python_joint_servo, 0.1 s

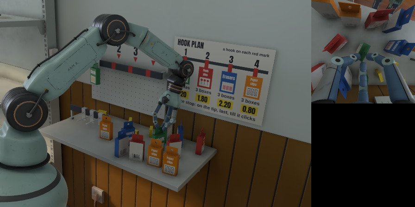R joints 26 38 77 1 77 -97, 444 -228 112, -31 11 -94, 33 94 0, 17, tips 0 -16 147, 14 8 147, -14 8 147. Torso joints 280. Base. Camera -575 -799 626, 81 48 -34, 53 -85 6
arm.servo_j([0.447, 0.669, 1.351, 0.018, 1.340, -1.690])
arm.gripper.move(0.017)
arm.move_thumb(0.000, -0.016, 0.147)
arm.move_index(0.014, 0.008, 0.147)
arm.move_middle(-0.014, 0.008, 0.147)
torso.move(0.280)
base.move(0.000, 0.000, 0.000)

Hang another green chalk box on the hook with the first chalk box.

arm.gripper.move(0.006)
arm.move_thumb(0.000, -0.011, 0.147)
arm.move_index(0.009, 0.005, 0.147)
arm.move_middle(-0.010, 0.005, 0.147)
